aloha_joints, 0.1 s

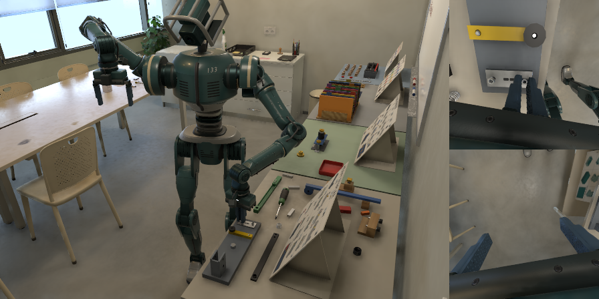R joints -20 138 36 107 -45 84 -142, 388 -253 485, 0 0 -100, 0 100 0, 110. L joints 42 38 -64 86 -126 81 17, 452 221 40, -1 1 -100, -43 -90 -1, 10. Torso joints 496. Base. Camera 1548 382 925, -87 -17 -46, -18 98 -3
[0.732, 0.667, -1.123, 1.510, -2.195, 1.422, 0.305, 0.09, -0.343, 2.407, 0.637, 1.864, -0.790, 1.469, -2.474, 1.00, 0.496, 0.000, 0.000, 0.000]

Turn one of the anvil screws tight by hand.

[0.787, 0.680, -1.206, 1.501, -2.152, 1.373, -0.169, 0.00, -0.346, 2.408, 0.637, 1.860, -0.790, 1.469, -2.476, 1.00, 0.495, 0.000, 0.000, 0.000]
